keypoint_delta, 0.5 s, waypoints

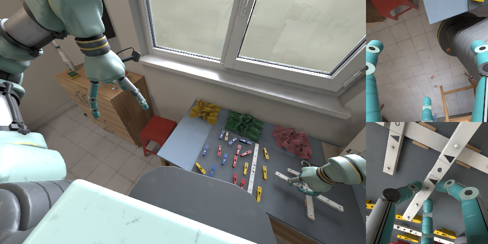R 529 620 147, 4 100 6, -58 7 -81, 27, tips 0 -18 150, 20 13 147, -19 13 147. L -199 259 309, 0 100 0, 96 0 -28, 142, tips 0 82 147, 71 -41 147, -71 -41 147. Base. Camera 679, 0 76 65, 100 0 0

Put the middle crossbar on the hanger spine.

R527515478489501492512499512t500513495i498492499m503491498 L499500500501501501501501501 B500500500
